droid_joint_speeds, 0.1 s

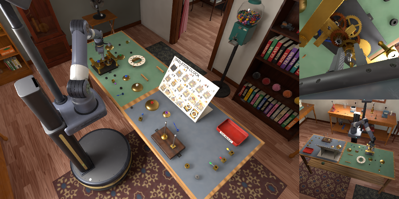R joints -50 54 67 0 59 76, 413 424 113, 0 0 -100, -44 -90 0, 26. Torso joints 577. Base. Camera -60 -873 1099, 39 51 -77, 79 -61 -1

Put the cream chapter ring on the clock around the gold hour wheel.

[0.00, -0.12, 0.02, 0.00, 0.10, 0.00, 0.71, 0.001, 0.000, 0.000, 0.00]
